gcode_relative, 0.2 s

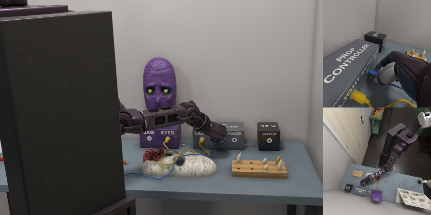R 44 -696 848, 34 -43 -84, -79 -62 0, 4, tips 13 28 104, 14 51 106, 6 37 53, -9 36 47, -19 35 43. Base. Camera -822 386 1390, 70 -66 -28, -69 -72 -5

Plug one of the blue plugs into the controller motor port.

G91 G1 X-7.2 Y9.6 Z-2.1 A0.0 B0.0 C-1.2 S7.8
M100 (thumb) -0.2 -1.3 0.1
M100 (index) -0.2 1.5 -0.2
